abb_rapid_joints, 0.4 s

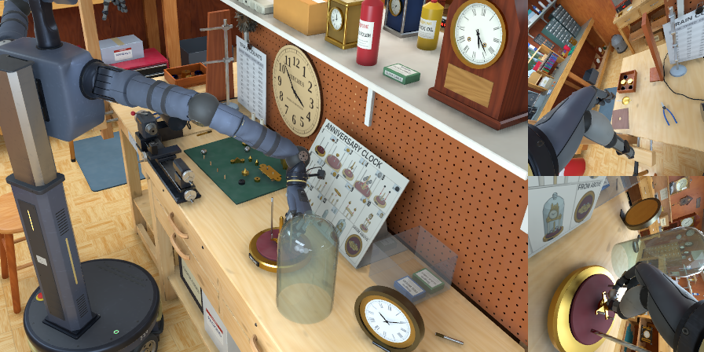R joints 60 94 -109 48 83 -72 76, 70 -834 77, -38 27 -88, -55 -83 -2, 8, tips 16 31 124, 15 64 125, 6 45 63, -10 43 56, -22 42 50. L joints 109 43 -72 102 78 -98 56, 540 175 456, 0 0 -100, -100 0 0, 96, tips 15 12 123, 21 -106 124, 4 -106 125, -13 -107 122, -28 -104 102. Torso joints 718. Base. Camera -1114 -1381 1111, 74 40 -54, 48 -88 0
T_ROB_R: MoveAbsJ [59.6,94.0,-109.1,47.6,83.2,-71.8,76.1], vmax, fine, tool0;
T_ROB_R: g_MoveTo 8.3;
T_ROB_R: Set_thumb [15.6,31.3,124.0];
T_ROB_R: Set_index [15.3,64.4,124.9];
T_ROB_R: Set_middle [6.5,44.8,63.0];
T_ROB_R: Set_ring [-10.1,43.3,55.7];
T_ROB_R: Set_little [-21.8,41.5,50.5];
T_ROB_L: MoveAbsJ [108.6,42.7,-71.6,101.8,78.0,-98.2,56.1], vmax, fine, tool0;
T_ROB_L: g_MoveTo 96.0;
T_ROB_L: Set_thumb [15.1,12.0,123.1];
T_ROB_L: Set_index [21.1,-105.6,124.2];
T_ROB_L: Set_middle [4.0,-106.2,125.3];
T_ROB_L: Set_ring [-12.5,-106.9,121.5];
T_ROB_L: Set_little [-28.1,-104.4,102.2];
Set_torso [718.3];
Set_base [0.0,0.0,0.0];

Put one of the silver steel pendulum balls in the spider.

T_ROB_R: MoveAbsJ [57.8,92.0,-111.3,45.6,86.5,-69.4,76.2], vmax, fine, tool0;
T_ROB_R: g_MoveTo 0.0;
T_ROB_R: Set_thumb [17.0,44.4,120.0];
T_ROB_R: Set_index [17.1,52.2,121.1];
T_ROB_R: Set_middle [6.5,44.9,63.0];
T_ROB_R: Set_ring [-10.2,43.5,55.5];
T_ROB_R: Set_little [-21.2,40.8,51.0];
T_ROB_L: MoveAbsJ [108.6,42.7,-71.5,101.8,78.0,-98.2,56.1], vmax, fine, tool0;
